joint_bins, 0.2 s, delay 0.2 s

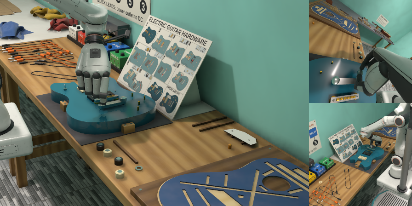R joints 1 -3 127 -66 90 100, 413 -154 881, -1 -6 -100, -35 -93 6, 8, tips 25 45 154, 26 85 157, 9 63 89, -14 61 80, -31 59 72. Torso joints 381. Base. Camera -66 -1515 1520, 40 82 -41, 90 -43 2

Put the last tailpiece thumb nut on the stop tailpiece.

126 129 129 130 128 133 0 128 128 128 128 128 128 128 128 128 128 128 128 128 128 128 128 128 128 128
